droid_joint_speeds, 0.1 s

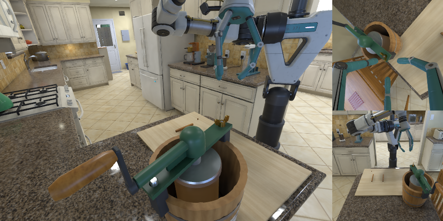R joints 104 60 -76 115 -93 97 76, 501 -226 389, 41 -1 -91, -84 38 -38, 54, tips 0 -34 200, 29 17 200, -29 17 199. Torso joints 509. Base. Camera 950 -191 497, -81 -39 -43, -41 91 -6

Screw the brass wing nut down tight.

[0.01, 0.11, 0.06, 0.26, -0.12, -0.07, 0.12, 0.69, 0.000, 0.000, 0.000, 0.000, 0.000, 0.000, 0.000, 0.000, 0.000, 0.000, 0.000, 0.000, 0.00]
